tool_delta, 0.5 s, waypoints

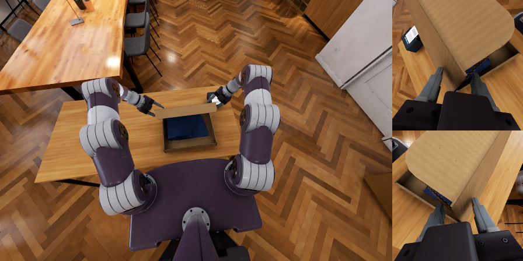R 103 720 551, -59 80 -10, -71 -46 53, 56. L -234 723 502, 59 80 7, -51 45 -73, 57. Base. Camera 1004, 0 89 45, 100 0 0

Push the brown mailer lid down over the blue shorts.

R502496503498499499499 L503503503501499501499 B500500500
